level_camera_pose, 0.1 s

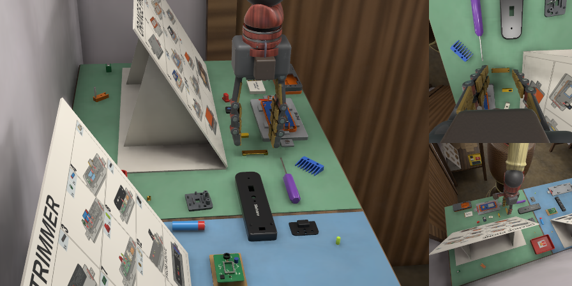R 86 572 943, 1 100 0, -99 1 -11, 54. Base. Camera 1418, 1 53 85, 100 -2 0
R522643486501600500401501489054 B500500500

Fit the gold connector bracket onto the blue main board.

R522644486501600500400501490054
